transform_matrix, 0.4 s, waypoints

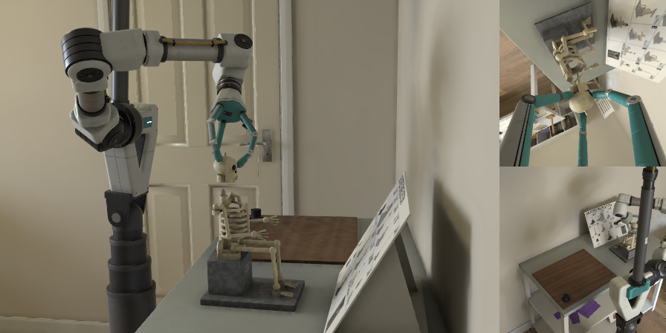R 504 -439 302, 17 -67 -72, 62 -49 61, 41, tips 0 -27 199, 23 14 199, -23 14 199. Camera 897 -1583 485, -28 95 -16, 96 28 -3
matrix: 0.764 0.623 0.170 0.504 0.552 -0.494 -0.672 -0.439 -0.335 0.607 -0.721 0.302; gripper: 0.041; thumb: 0.000 -0.027 0.199; index: 0.023 0.014 0.199; middle: -0.023 0.014 0.199

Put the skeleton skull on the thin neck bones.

matrix: 0.757 0.621 0.203 0.507 0.568 -0.472 -0.674 -0.439 -0.322 0.626 -0.710 0.296; gripper: 0.026; thumb: 0.000 -0.016 0.196; index: 0.010 0.008 0.195; middle: -0.010 0.005 0.195
